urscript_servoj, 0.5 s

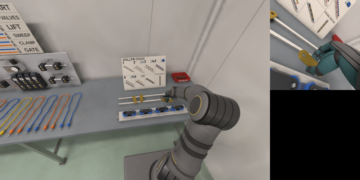R joints 48 20 26 113 -14 12 3, 503 -171 82, 0 -1 -100, 96 -27 0, 24, tips 13 20 105, 17 57 105, 3 57 105. Torso joints 552. Base. Head -8 43. Camera 21 147 670, 72 -10 -68, -14 -99 0
servoj([0.8326, 0.3570, 0.4545, 1.9726, -0.2526, 0.2077, 0.0502])
rq_move(178)
set_thumb([0.013, 0.020, 0.105])
set_index([0.017, 0.057, 0.105])
set_middle([0.003, 0.057, 0.105])
set_torso([0.552])
set_base([0.000, 0.000, 0.0000])
set_head([-0.1380, 0.7517])

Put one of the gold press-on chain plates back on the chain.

servoj([1.2738, 0.4787, 0.8637, 1.9929, -0.0830, 0.2544, -0.5025])
rq_move(224)
set_thumb([0.014, 0.033, 0.102])
set_index([0.017, 0.048, 0.103])
set_middle([0.003, 0.052, 0.104])
set_base([0.000, 0.000, -0.0001])
